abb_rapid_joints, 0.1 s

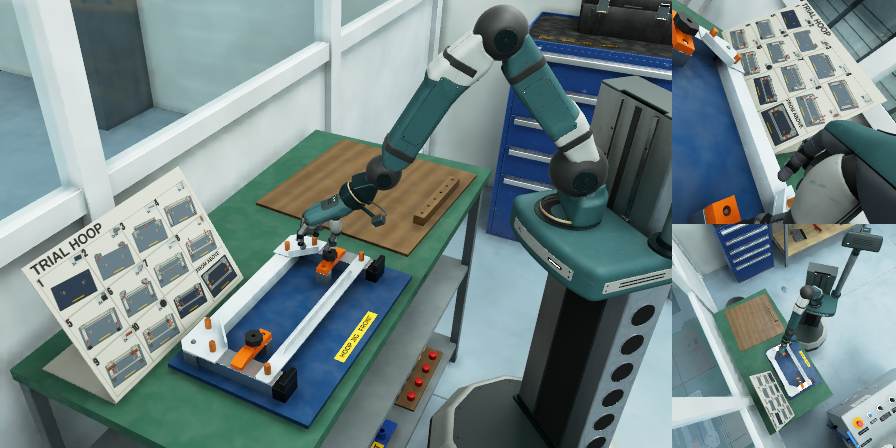R joints 21 29 122 -18 -11, 573 -184 925, 12 -17 -98, 97 -20 16, 24, tips 16 20 124, 16 74 125, 6 44 73. Torso joints 647. Base. Camera 896 926 1746, -27 -79 -55, -95 31 1
MoveAbsJ [20.6,29.4,122.4,-18.5,-10.8], vmax, fine, tool0;
g_MoveTo 24.0;
Set_thumb [15.8,19.7,124.1];
Set_index [15.7,73.8,125.0];
Set_middle [6.0,43.7,73.5];
Set_torso [647.3];
Set_base [0.0,0.0,0.0];

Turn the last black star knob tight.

MoveAbsJ [20.3,28.7,123.9,-19.5,-19.8], vmax, fine, tool0;
g_MoveTo 26.0;
Set_thumb [14.7,17.5,124.1];
Set_index [14.6,75.9,125.0];
Set_middle [6.0,43.7,74.5];
